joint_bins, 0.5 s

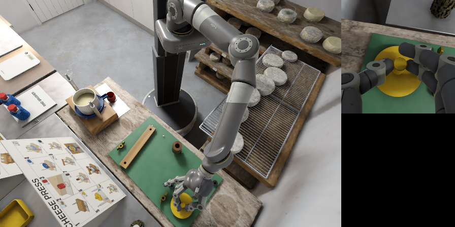R joints -22 84 -58 67 41 26 113, 852 -238 62, 43 -54 -72, -78 -62 0, 16, tips 0 -19 175, 30 9 174, 0 21 178, -30 108 170. Torso joints 906. Base. Camera 827 -331 856, -44 19 -88, 31 95 5

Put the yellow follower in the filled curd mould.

121 86 139 184 133 106 103 2 128 129 127 128 128 128 128 126 128 128 122 131 128 128 128 128
